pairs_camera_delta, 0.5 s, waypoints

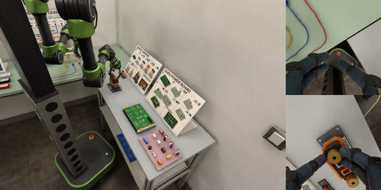R -228 -149 1265, -11 76 64, -99 -6 -9, 23, tips 0 -21 145, 12 19 146, -12 21 147. L -555 -347 1372, -7 76 64, 99 15 -8, 16, tips 0 17 146, 12 -16 147, -12 -16 147. Base. Camera 847, 7 -76 -64

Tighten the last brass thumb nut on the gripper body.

R: position x=+0 y=-1 z=+0 rotation rx=+2.0 ry=-26.3 rz=-22.1 grip=+3 thumb thumb_x=+0 thumb_y=-2 thumb_z=+1 index index_x=+0 index_y=+2 index_z=+1 middle middle_x=+0 middle_y=+1 middle_z=+0 | L: position x=+0 y=+0 z=+0 grip=-1 thumb thumb_x=+0 thumb_y=+0 thumb_z=+0 index index_x=+0 index_y=+0 index_z=+0 middle middle_x=+0 middle_y=+0 middle_z=+0 | base forward=+0 left=+0 turn_left=+0.0
